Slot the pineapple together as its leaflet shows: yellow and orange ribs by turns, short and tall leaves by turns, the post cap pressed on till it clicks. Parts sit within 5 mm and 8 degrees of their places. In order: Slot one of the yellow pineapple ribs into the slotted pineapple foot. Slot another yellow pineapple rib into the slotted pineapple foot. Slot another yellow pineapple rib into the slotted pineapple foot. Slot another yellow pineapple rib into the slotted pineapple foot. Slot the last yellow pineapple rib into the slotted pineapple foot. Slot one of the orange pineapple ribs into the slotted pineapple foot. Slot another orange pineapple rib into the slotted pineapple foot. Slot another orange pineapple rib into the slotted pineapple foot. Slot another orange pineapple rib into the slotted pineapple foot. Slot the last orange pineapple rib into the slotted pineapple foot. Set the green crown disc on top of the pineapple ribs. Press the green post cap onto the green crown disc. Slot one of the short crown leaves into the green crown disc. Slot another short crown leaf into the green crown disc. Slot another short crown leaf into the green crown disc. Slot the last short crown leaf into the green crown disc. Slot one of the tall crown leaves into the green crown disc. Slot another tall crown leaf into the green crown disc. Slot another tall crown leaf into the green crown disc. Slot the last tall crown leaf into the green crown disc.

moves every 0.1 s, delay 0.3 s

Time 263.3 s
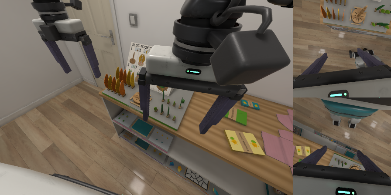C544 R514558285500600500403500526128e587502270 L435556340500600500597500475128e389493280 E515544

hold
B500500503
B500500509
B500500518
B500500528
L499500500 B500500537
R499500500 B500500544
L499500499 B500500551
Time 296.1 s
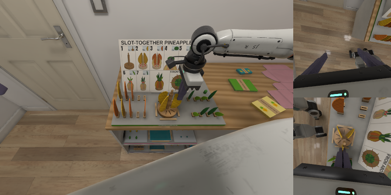C552 R538601326500600500499500600002e609528301 L385553290500600500595500531128e379490216 E482552

hold
hold
R500499500
R500493500
R500483500500500500513
R500470500
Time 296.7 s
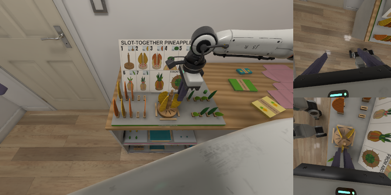C552 R538601326500600500499500600012e609528301 L385553290500600500595500531128e379490216 E482552

R498462500500501500500
R490466499500506500500e491484505
R480476497500513500500e484482510
R466488494500522499500
R454497492500530500500
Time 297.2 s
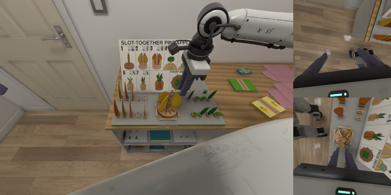C552 R536586326499600500503500600025e607523302 L385553290500600500595500530128e378490216 E482552

R447500491500534500500
R446500491500535500500
R445500490500536501500
R445500490500537501500e449487512
R445500491500536501500e447488508
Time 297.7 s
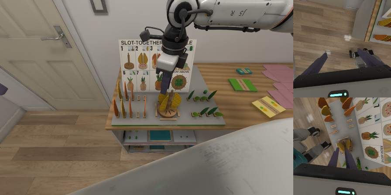C552 R511582322501600500556499583025e585515314 L385553290500600500595500531128e379490216 E482552

R445500491500536501500e447490504
R446502491500535501500
R450505492501533501500
R462515494501525501500
R475526496500516501500
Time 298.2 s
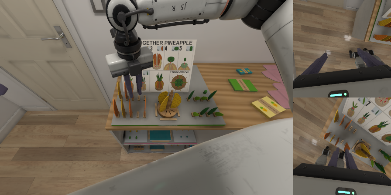C552 R480583317501600499596499528025e555509318 L385553290500600500595500531128e379490216 E482552

R488536499500508501500
R497540500
R501532500
R500519500
R500508500
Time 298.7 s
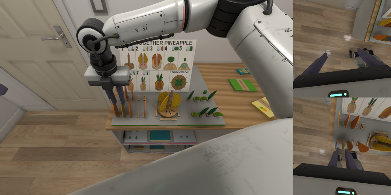C552 R468598314501600500600499500025e541516318 L385553290500600500595500530128e379490216 E482552

hold
R501501500500501500500
hold
R500500500
hold
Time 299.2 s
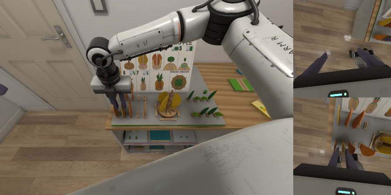C552 R468604314500600500600500500025e541519319 L385553290500600500595500531128e379490216 E482552

hold
R500500500500500500475
hold
hold
hold
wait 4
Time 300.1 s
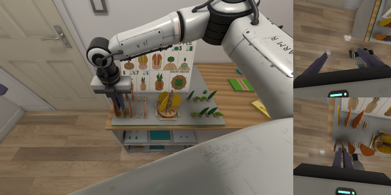C552 R468604314500600500600500500002e541519319 L385553290500600500595500531128e379490216 E482552

R500495500
R500488500
R500476500
R500461500
R501450500
R501445500
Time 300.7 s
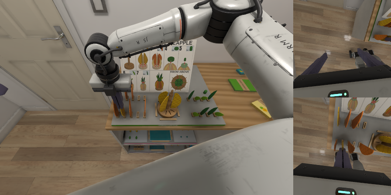C552 R468598314500600500600500500002e542516318 L385553290500600500595500531128e379490216 E482552

R508446500500498499500
R521451501500496499500
R535462501500495500500
R548477501499493500500e547490497
R555489501499492499500
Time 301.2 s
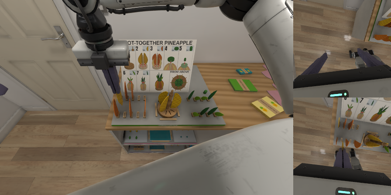C552 R473569315500600501600500503002e548503315 L385553290500600500595500531128e379490216 E482552

R557497501499492499500
R557500502500492499500
R558501502500491499500
R557503501500491499500
R555505501499492499500
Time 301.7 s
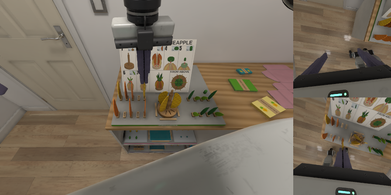C552 R502562315499600500599501517002e577503312 L385553290500600500595500530128e379490216 E482552

R546513501499493499500
R532526501500495499500
R518538501e518517493
R507546501e509516498
R502548500e503517502
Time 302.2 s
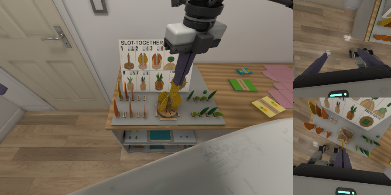C552 R528568316499600500595500531002e602513304 L385553290500600500595500531128e378490216 E482552

R500547500e502517503
R500539500
R500526500
R500514500
hold
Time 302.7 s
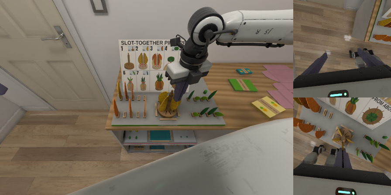C552 R530593316500600500595500531002e604522304 L385553290500600500595500531128e379490216 E482552

hold
hold
hold
hold
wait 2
R499501500
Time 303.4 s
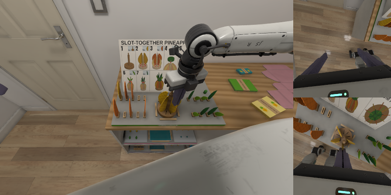C552 R530597316500600500595500531002e604523304 L385553290500600500595500531128e379490216 E482552

R499503500
R500504499
R500504499
R500504500
R500505500
R500505500
R500505500
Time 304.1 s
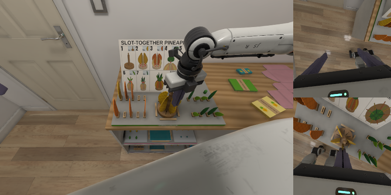C552 R530599316500600500595500531002e604524305 L385553290500600500595500530128e379490216 E482552

R500504500
R500504500
R500503500
R500502500
hold
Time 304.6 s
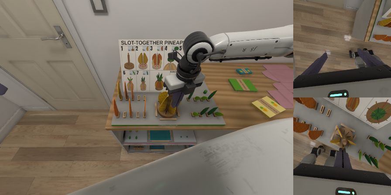C552 R530601316500600500595500531002e604525305 L385553290500600500595500531128e379490216 E482552

hold
R500501500500499500510
hold
hold
hold
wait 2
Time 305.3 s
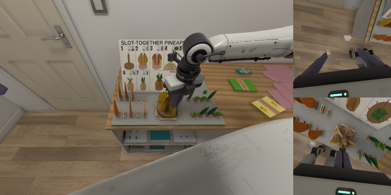C552 R530602316500600501595500532012e604525305 L385553290500600500595500531128e379490216 E482552

R500495500
R500487500
R500476500500500500513
R500463500
R494462502499501500500e494483501
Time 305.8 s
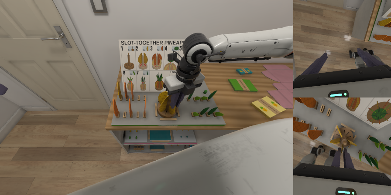C552 R530600316500600501595500532012e604525305 L385553290500600500595500531128e379490216 E482552

R484471506499503500500e483482508
R470483512500504500500
R457494517500505500500
R450500520500506500500
R446501521500507500500
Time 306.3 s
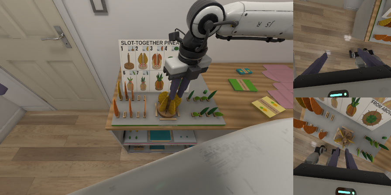C552 R525583318500600500596500529025e597517308 L385553290500600500595500531128e378490216 E482552

R445500521500507500500
R445500521501507501500
R445501521501507501500
R445500522501507501500
R445501522501507501500
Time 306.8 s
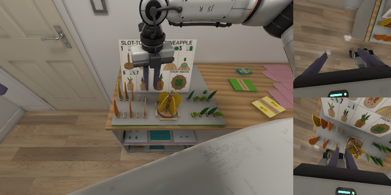C552 R496582329501600499598499517025e567514318 L385553290500600500595500531128e379490216 E482552

R447502522501507501500
R454508519501506501500
R466519514502505501500
R479531509
R491541505
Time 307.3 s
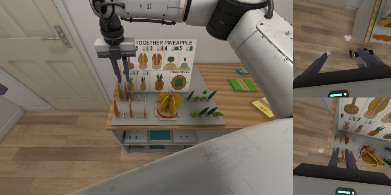C552 R467583340501600498600500504025e535518317 L385553290500600500595500531128e379490216 E482552

R499539503
R500528501
R500515501
R500506500
hold
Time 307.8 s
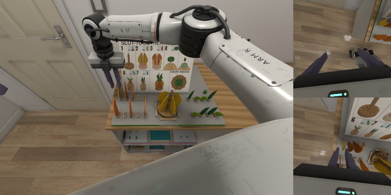C552 R459601343500600500600500501025e529527316 L385553290500600500595500530128e379490215 E482552

hold
hold
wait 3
R500500501500500500475
hold
hold
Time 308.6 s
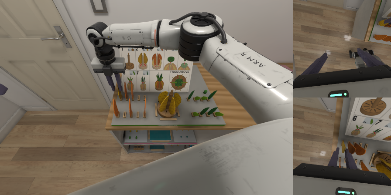C552 R459603343500600500600500501025e529528317 L385553290500600500595500531128e379490216 E482552

R500500499
hold
hold
R500496500
R500488500
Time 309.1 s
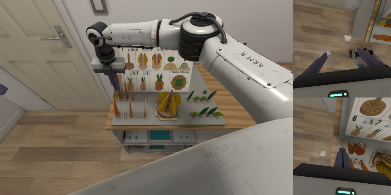C552 R459603343500600500600500501002e529528317 L385553290500600500595500531128e379490216 E482552

R500474500
R500460500
R502449500499499499500
R504444499499496499500
R511446499500487500500
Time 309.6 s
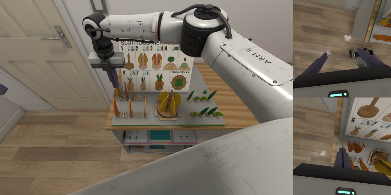C552 R459592343499600500600501501002e529523316 L385553290500600500595500531128e379490216 E482552

R523452498500474500500e521473499
R534463497500463500500
R541478497499455499500
R543490497499451499500
R544497496499449500500
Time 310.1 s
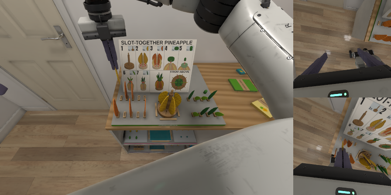C552 R469565342499600501593500538002e538508315 L385553290500600500595500530128e379490216 E482552

R545500496499449499500
R545501496500449499500
R544502496499449499500
R544501496499450499500
R544501497499450499500
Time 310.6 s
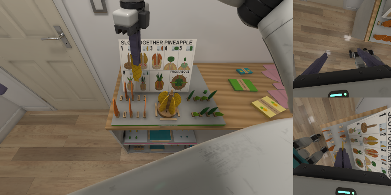C552 R493562340500600501521499598002e564510318 L385553290500600500595500530128e379490216 E482552

R544500497500449499500e539504490
R543501496500450499500e539499486
R542503496499451499500e537503485
R536512497499458499500
R525524498499470500500
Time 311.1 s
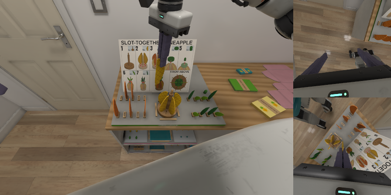C552 R518563338500600501431499572002e586514313 L385553290500600500595500530128e379490216 E482552

R514536499500482500500
R506545499500493499500
R501548500
R500548500500500500500
R500540500
